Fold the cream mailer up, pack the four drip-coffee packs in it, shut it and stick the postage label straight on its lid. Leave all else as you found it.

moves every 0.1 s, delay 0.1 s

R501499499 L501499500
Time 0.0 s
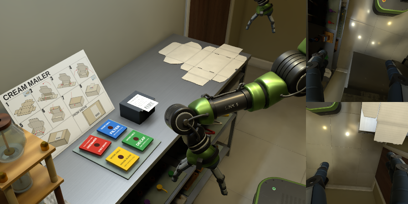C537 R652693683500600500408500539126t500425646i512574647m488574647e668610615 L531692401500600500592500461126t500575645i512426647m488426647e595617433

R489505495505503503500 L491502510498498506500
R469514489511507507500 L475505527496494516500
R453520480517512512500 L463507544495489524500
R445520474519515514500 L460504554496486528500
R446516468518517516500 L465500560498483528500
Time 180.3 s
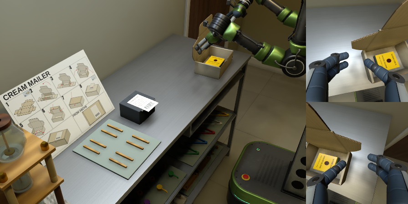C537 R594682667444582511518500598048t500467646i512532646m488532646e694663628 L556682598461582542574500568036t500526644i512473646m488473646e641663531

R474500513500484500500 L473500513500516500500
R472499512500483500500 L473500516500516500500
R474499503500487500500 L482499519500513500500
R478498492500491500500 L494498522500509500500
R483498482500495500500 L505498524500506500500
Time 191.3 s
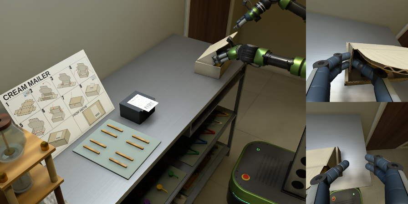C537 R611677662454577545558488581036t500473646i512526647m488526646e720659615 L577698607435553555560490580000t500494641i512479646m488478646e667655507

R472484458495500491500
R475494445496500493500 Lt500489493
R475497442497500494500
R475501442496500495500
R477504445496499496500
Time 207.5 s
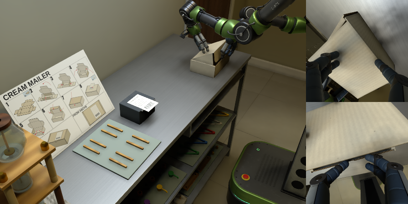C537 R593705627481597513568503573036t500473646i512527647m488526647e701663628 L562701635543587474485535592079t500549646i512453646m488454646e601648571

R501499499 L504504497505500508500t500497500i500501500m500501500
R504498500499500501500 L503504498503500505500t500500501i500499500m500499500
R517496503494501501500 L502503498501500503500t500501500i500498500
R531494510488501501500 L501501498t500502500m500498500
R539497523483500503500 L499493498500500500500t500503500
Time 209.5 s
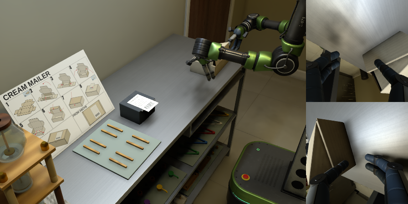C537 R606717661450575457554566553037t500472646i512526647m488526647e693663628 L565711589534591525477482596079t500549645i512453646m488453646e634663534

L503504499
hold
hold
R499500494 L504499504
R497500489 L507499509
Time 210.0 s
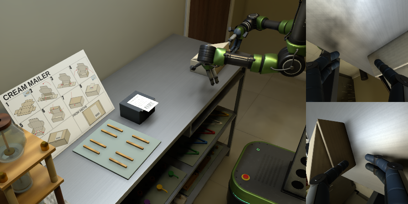C537 R605717662449575457553566553037t500472646i512526647m488526647e693663628 L568714588533590527477480595079t500549645i512453646m488453646e637663533

R496500487 L508499511
R495499489 L506499510
R497499492 L504499506
R498500495 L503500504
hold
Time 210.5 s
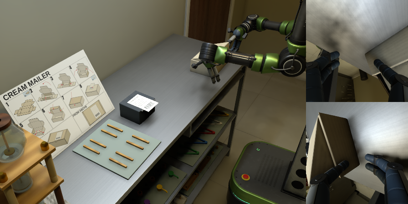C537 R604716658449575458553566553035t500474645i512526647m488526647e694663627 L570714591533591527477480595077t500547645i512453646m488453646e638663533

R500500498500500499500 L502499501500500499500t500504500
R499497499498500496500 L501496502498500496500
R497492500496500493500t500496501 L498490503496501493500t500506500
R494486502493500489500t500495502 L494483505493501489500t500507500
R492482503491500486500t500494502 L491479507491501486500
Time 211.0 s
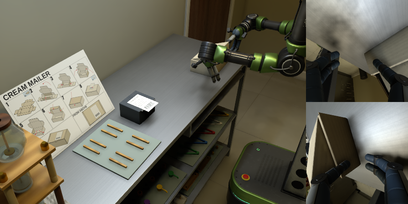C537 R603716658451576457555566552033t500476645i512526647m488526647e694663627 L570713592535590526475482595076t500545645i512453646m488453646e636663533

R490481504490500483500t500493502 L489477508490500484500t500508500
R489481505490500483500t500492502 L488477509490500483500t500508500
R488481505490499483500t500491502 L488478509490500482500t500509500
R487482506490500483500t500490502 L487479510490501482500t500509500
R486483506489500483500t500489501 L486480511490501483500t500509500
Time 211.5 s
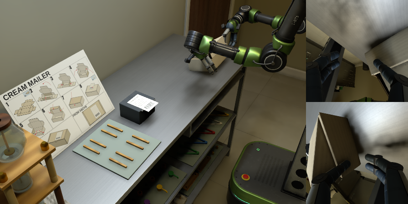C537 R599708660470578445570557542033t500477645i512526647m488526647e687663635 L565704595556582512473504596077t500547646i512453646m488453646e619662540

R486484506489500483500 L485481512490501483500
R485485506490499484500t500488501 L484483512491501484500t500509499
R486487506491499484500 L485485512491501485500t500510499
R487490505492500486500t500488502 L487488511492501487500
R490492504493500489500t500488502 L490490509494501489500t500510499
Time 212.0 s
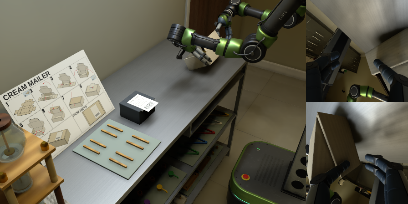C537 R594701664489573433583544535034t500475645i512526647m488526647e675660646 L558696599575566501477525594078t500548646i512453646m488453646e601655548

R493495501496500493500t500488502 L495493506497501493500
Rt500487503 Lt500511499
hold
Lt500511499
Rt500486502
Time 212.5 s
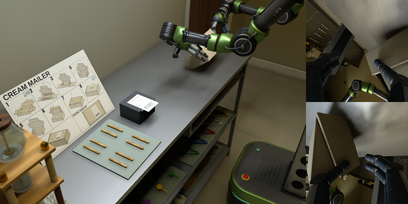C537 R591699666496570428587537531035t500474645i512526647m488526647e670658651 L555693601581558497480533592078t500548646i512453646m488453646e593650552

hold
hold
R503502494502499503500 L506502500503501502500t500512498
R507504491504499507500t500485502 L511505497505501506500
R512508488507499512500 L517509493508501511500
R514510487509500515500 L521512490510501514500t500513499
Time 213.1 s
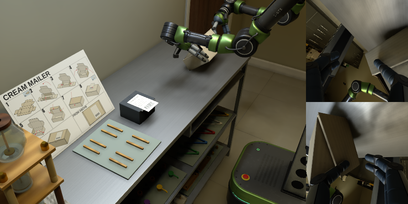C537 R592700665494571430586539533035t500474645i512526647m488526647e672659649 L556694600579561498479530593078t500548645i512453646m488453646e595652551

R515512486510500516500t500485502 L522515490511501516500
R515513487510500517500 L522516490511501516500t500513499
R514515487510499517500t500484502 L521518491511501516500
R513517488511499517500 L520519492511501516500t500513499
R512518488511499517500 L518520493512501516500
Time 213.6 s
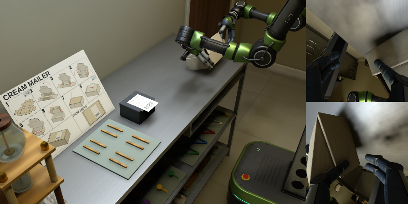C537 R598705661476577441575553539035t500474645i512526647m488526647e683662639 L563701595562578508474511596079t500549645i512453646m488453646e614660542

R511519489510499517500 L517521494512502516500
R510519489510499516500 L516521494511502516500
R508518490509500515500t500483502 L515520495510502515500
R507515492508500512500 L512516497508502512500
R505512493506500510500 L510513499506502509500
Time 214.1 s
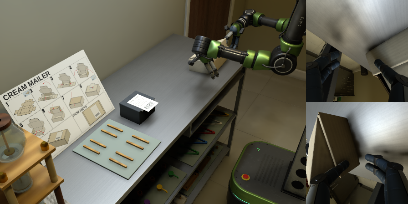C537 R602712659459577452562562548035t500474645i512526647m488526647e692663629 L568709592543588520474491596079t500549645i512453646m488453646e632663535

R503508494504499506500 L507509500505502506500
R501506495502499504500t500483502 L505507501t500512499
R501503497501499502500 L503504499
R502502500 L501502497
R505500504 L498500494
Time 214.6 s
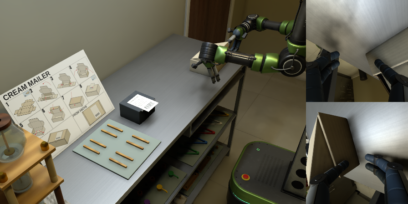C537 R604716658449575458554566552037t500473645i512526647m488526647e694663627 L570714591533591526475481595080t500550645i512453646m488453646e638663533

R507498508501499500500 L494497493t500510499
R511487510507498498500t500490501 L483481499496503499500
R513474510513496496500t500497500 L472464508492504497500t500502500
R513467507518495494500t500509499 L467455523487504496500t500494500
R511468502519495494500t500513499 L470457536483504496500t500490501
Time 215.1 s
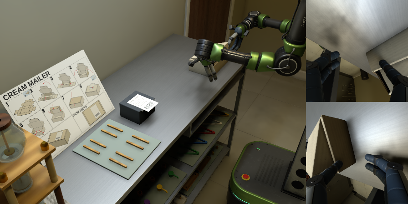C537 R607713662452579462554561558051t500458647i512526647m488526647e695663626 L565709590535591522478485596090t500560645i512453646m488453646e631663535

R509471497519496495500t500512499 L477463549481504496500
R507473493519496495500t500508499 L484470558480504497500t500494500
R506475491520497496500t500504499 L495481562481503498500t500497500
R504476489520497496500 L505491563482502500500
R504478485520498496500 L515502561485501501500
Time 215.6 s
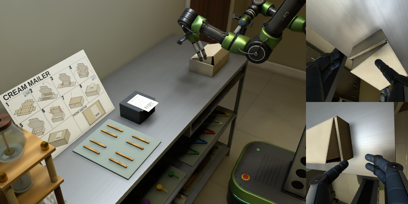C537 R611700661461591485553536577037t500472646i512526647m488526647e701663620 L555694611541591494484514598080t500550645i512453646m488453646e607656552

R503480482520499496500 L520510557487500501500
R502484476520500497500 L519516544491500501500
R501487471520501498500 L515518529494500501500
R500490467520502499500 L509513514
R500492467519502500500 L504507505
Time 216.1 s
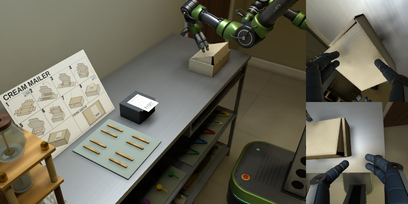C537 R612693653467593514554507584036t500473646i512526647m488526647e712661617 L562698633540588476485533593079t500549645i512453646m488453646e602649568

R500494477513502500500
R500497488
hold
hold
hold
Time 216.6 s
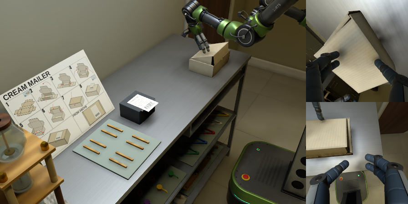C537 R612690645468590531556492582036t500473646i512526647m488526647e721659621 L562700635540588475484533593079t500549645i512453646m488453646e603649569

hold
hold
R501499498
R501499498
hold
hold
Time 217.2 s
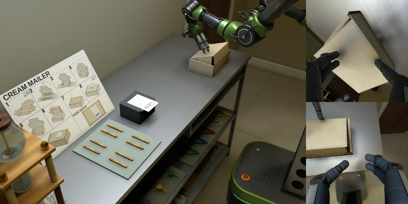C537 R612690645468590530556492582036t500473646i512526647m488526647e721659621 L562700635540588475484533593079t500549645i512453646m488453646e603649569

L499502501501502502500
L499504503502503504500
L500506502504503507500
L502506499506502510500
L504506497508501512500
L505506496509500513500
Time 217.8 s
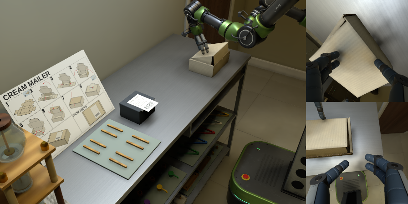C537 R612690645468590530556492582036t500473646i512526647m488526647e721659621 L562702636533592478485528595079t500549645i512453646m488453646e605651568

L505506496509500514500
L504506496509500514500t500501500
L504506496509500513500i500499501
L503506497508500512500m500500501
L503505497507500511500
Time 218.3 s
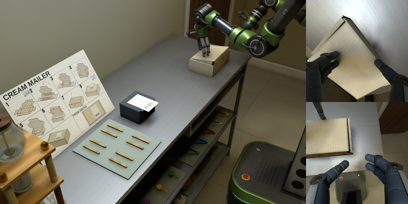C537 R612690645468590530556492582036t500473646i512526647m488526647e721659621 L563704635513599491481511598080t500549645i512452646m488452646e615657558

L502505497506500510500
L502504497505500508500
L502503498504500506500
L501502498
Lm500500499
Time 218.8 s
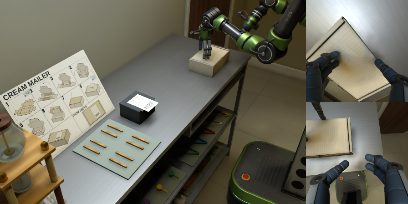C537 R612690645468590530556492582036t500473646i512526647m488526647e721659621 L563705635499600500480500598081t500549645i512452647m488452647e622660551

hold
hold
L499493497t500491500i500508500m500508500
L498484495t500488500i500511500m500513500
L494472490t500488500i500511499m500513500
L488467484500501501500t500488500i500512500m500512500
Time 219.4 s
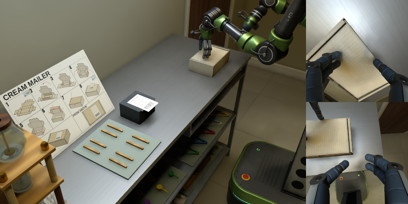C537 R612690645468590530556492582036t500473646i512526647m488526647e721659621 L563704634498600501480499598069t500543645i512457647m488458646e623661551

L471472475498504507500t500488500i500512500m500512500
L453481468496507513500t500488500i500512500m500512500
L442488462494509517500t500488500i500512500m500512500
L439490458493510518500t500497500i500503500m500502500
L441490454492510518500t500488496i500510498m500509498
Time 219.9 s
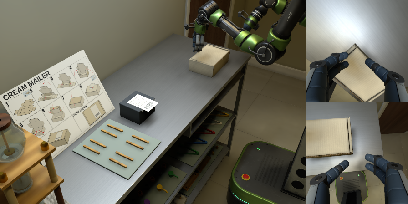C537 R612690645468590530556492582036t500473646i512526647m488526647e721659621 L548693623485599498487500599034t500526645i512474647m488475646e619660550

L443489452491509518500t500497500i500505500m500504500
L446488449490509517500t500490497i500508498m500508498
L448487447489509517500t500502502i500501501m500500501
L451487444488509516500t500494499i500505499m500504499
L454488442487509515500t500504502i500498501m500498501
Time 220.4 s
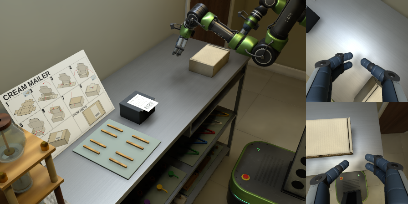C537 R612690645468590530556492582036t500473646i512526647m488526647e721659621 L522688602459591489501512599017t500516644i512483646m488483645e615660547

L457488439486509514500
L460488437486509513500
L463488435485509513500
L466489433484510512500
L470490431483510511500
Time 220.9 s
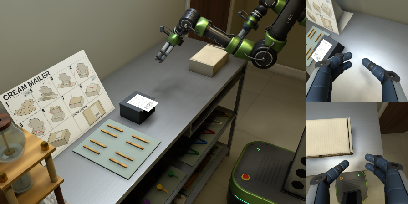C537 R612690645468590530556492582036t500473646i512526647m488526647e721659621 L501683574439577480510533594022t500520645i512481646m488481646e612660542

L474490429483511510500
L478491428482512509500
L482492426481513508500
L487494425479515507500
L491496424478517506500
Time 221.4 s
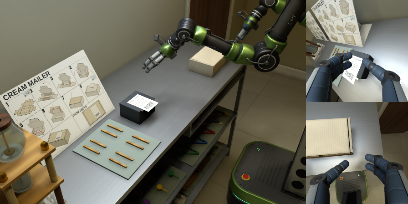C537 R612690645468590530556492582036t500473646i512526647m488526647e721659621 L489679542424560474519558579022t500520646i512481646m488481646e611660535

L497500426477520504500
L503503429477523503500
L509508437477525501500
L513512447479527500500
L516515460481529499500
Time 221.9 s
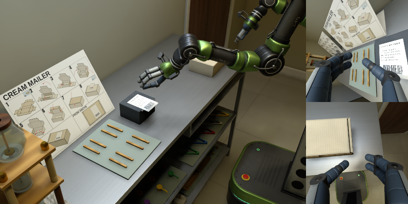C537 R611690645468590530556492582036t500473646i512526647m488526647e721659621 L487679510413547482535582546022t500520646i512481646m488481646e612660528

L519518472483530499500
L520520486485531498500
L521521497487532498500
L521521507490533499500
L522522514492534500500
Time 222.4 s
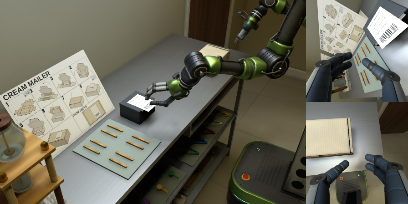C537 R611690645468590531556492582036t500473646i512526647m488526647e721659621 L495687499413547512548588505022t500520646i512481646m488481646e614660524

L522522522493534500500
L521520526495533500500
L515513520497523500500
L508505511
hold
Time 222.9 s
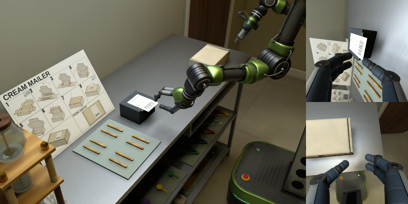C537 R611690645468590531556492582036t500473646i512526647m488526647e721659621 L503697508427550547543587474022t500520646i512481646m488481646e615660523

L502499501
hold
hold
L501499500
hold
L501499501
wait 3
L496508504
L491517508
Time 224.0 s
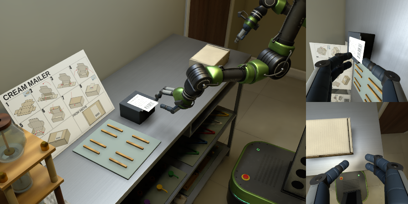C537 R611690645468590531556492582036t500473646i512526647m488526647e721659621 L504697509428550549542587472022t500520646i512481646m488481646e615660523

L487523511
L486522512
L486516511
L487509510
L488504509
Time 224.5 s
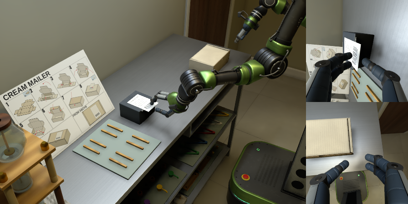C537 R611690645468590531556492582036t500473646i512526647m488526647e721659621 L498706514428550549542587472022t500520646i512481646m488481646e611659523

L489502508
L493501506
hold
hold
hold
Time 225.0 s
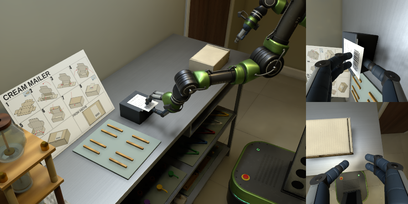C537 R611690645468590531556492582036t500473646i512526647m488526647e721659621 L494708516428550549542587472022t500520646i512481646m488481646e608658523

Lt500496500i500504500m500503500
Lt500495500m500504500
Lt500495500i500505500
Lt500495500i500505500m500504500
Lt500495500i500505500m500504500
Lt500495500i500505500
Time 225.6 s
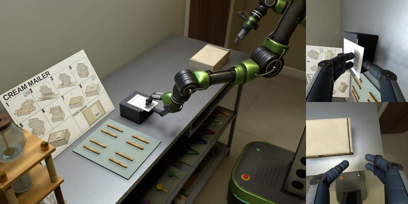C537 R611690645468590531556492582036t500473646i512526647m488526647e721659621 L494708517428550549542587472011t500514646i512486647m488486646e608658523

Lt500495500i500505500m500504500
Lt500495500i500505500m500504500
Lt500495500i500505500m500504500
Lt500499500i500500499m500504501
Li500500499m500504500
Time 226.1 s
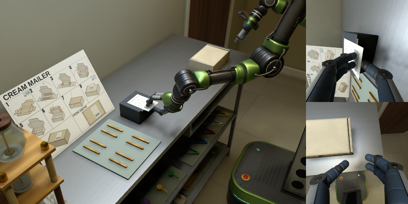C537 R611690645468590531556492582036t500473646i512526647m488526647e721659621 L494707516428550549542587472000t500508646i512491647m488491646e608658523

Lt500496498i500504498m500501499
Lt500491496i500507498m500503498
Lm500503498
Lm500504498
Lm500505498
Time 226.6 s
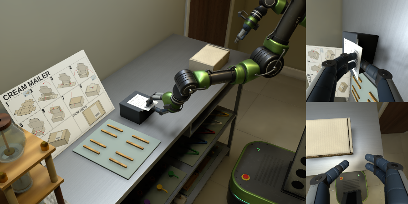C537 R611690645468590531556492582036t500473646i512526647m488526647e721659621 L494707516428550549542587472000t500507645i512491647m488491646e608658523

Lt500494498
Li500507498
hold
hold
R497501502498501499500 L500492501
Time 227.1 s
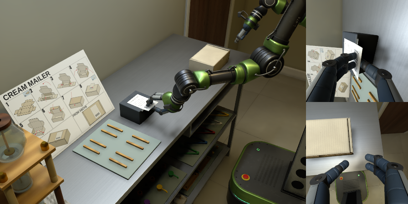C537 R611690645468590531556492582036t500473646i512526647m488526647e721659621 L494707516428550549542587473000t500507646i512491647m488491646e608658523

R493503504497502498500 L498485503
R490504506496503497500 L495478505
R489504507495503496500 L492473506
R489504507495504496500 L488468509i500502499m500501500
R489505508495504496500 L487468509i500505498m500503499
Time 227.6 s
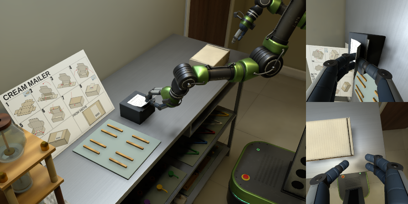C537 R608692646473592527559494581036t500473646i512526647m488526647e715661622 L492700518428550548542586472000t500507646i512494646m488493646e607658523

R488505507495504496500 L488466509t500493497
R489504507495503496500 L490462507500500501500m500505498
R489502507495503496500 L495453504
R490500508495503496500 L501449505
R489499509495503496500 L502462525500501500500
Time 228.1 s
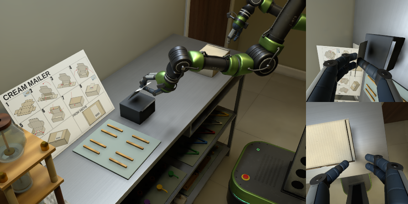C537 R603694649479595521562496578036t500473646i512526647m488526647e705663624 L487686521428550548542587472000t500507646i512494646m488493646e602656523

R489498509495503496500 L501481550499501499500
R489498510495503496500 L502496569
R489498511495503497500 L504498574499500500500
R489499510495503497500 L508498574
R490498509495503496500 L512496573
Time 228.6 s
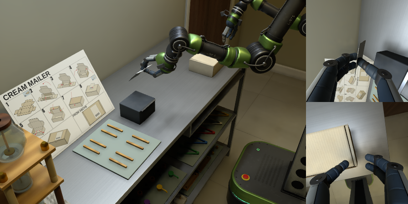C537 R597694654487598514566498575036t500473646i512526647m488526647e694663628 L488677545429551548542586471000t500507646i512494646m488493646e603657529

R491496510495503496500 L515494572500500501500
R491494511496503496500 L519494572499500502500
R491493511496503496500 L522493571500500502500
R491493511496503496500 L526492569500500502500
R492493512495503496500 L530492567501500502500
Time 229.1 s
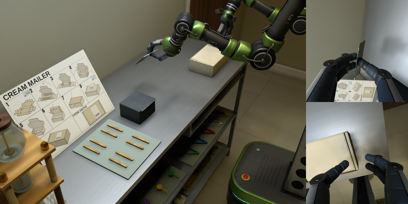C537 R592692658493600507569499572036t500473646i512526647m488526647e684663632 L495674577427551547541586470000t500507646i512494646m488493646e608659538

R491493512496503497500 L534492566502500503500
R492493511496503496500 L538492563
R492493510496503497500 L542493560502500502500t500494498i500506498
R495494507497502498500 L546493557503500502500
L550496555
